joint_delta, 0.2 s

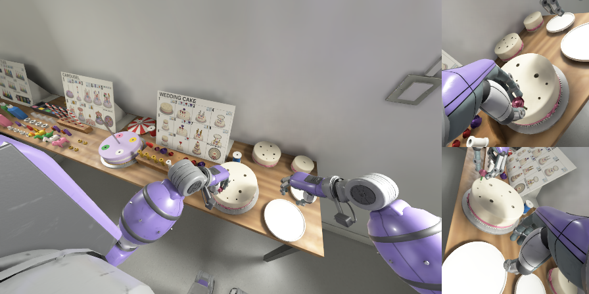R joints 29 44 -32 114 60 -66 -21, 385 -132 138, 0 0 -100, 50 86 0, 38, tips 15 21 124, 24 73 125, 6 73 125, -10 40 66. L joints 3 21 -17 131 15 -78 7, 336 119 118, -1 0 -100, -93 38 1, 18, tips 15 -30 124, 24 -63 125, 6 -62 125, -10 -43 56. Torso joints 522. Base. Head 20 48. Camera 99 27 636, 63 23 -74, 34 -94 0

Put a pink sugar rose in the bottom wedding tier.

R500500500500500500500501t500500500i500500500m500500500r500500500 L493501501493498520497485t501490497i499506498m500505498r500500500 B500500500
